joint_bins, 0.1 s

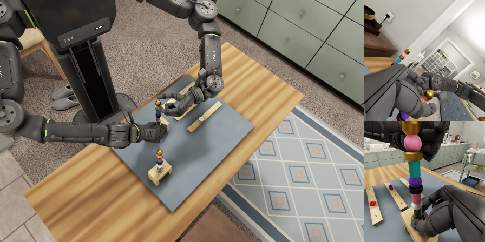R joints 70 28 -90 84 110 -33 7, 508 51 85, -42 50 -76, 75 66 2, 7, tips 19 23 104, 18 49 104, 5 38 52, -8 36 47, -18 35 43. L joints 70 43 -88 78 -3 58 163, 503 58 224, -65 -76 0, -76 65 0, 18, tips 13 -18 105, 13 -60 105, 6 -36 62, -8 -34 56, -18 -33 50. Torso joints 752. Base. Camera 873 -192 892, -36 35 -87, 61 79 7

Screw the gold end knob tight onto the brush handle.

128 128 128 129 128 128 128 0 128 128 128 128 128 128 128 128 128 128 128 128 128 128 128 116 139 137 151 136 95 117 56 128 128 128 128 128 128 128 128 128 128 128 128 128 128 128 128 128 128 128
